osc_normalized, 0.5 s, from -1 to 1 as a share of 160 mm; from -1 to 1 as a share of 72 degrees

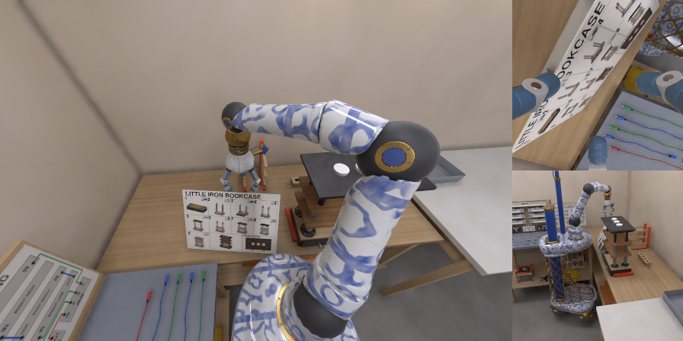R 416 154 1142, -1 1 -100, -99 11 1, 71, tips 0 -43 147, 38 22 147, -38 22 147. Base. Head -6 46. Camera 21 142 1607, 69 -7 -72, -10 -100 0

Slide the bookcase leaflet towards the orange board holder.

[-0.059, 0.643, 0.012, -0.007, 0.003, -0.188, 0.01, 0.000, 0.000, 0.000, 0.000, 0.000, 0.000, 0.000, 0.000, 0.000, 0.000, 0.000, 0.000, 0.000, 0.000]
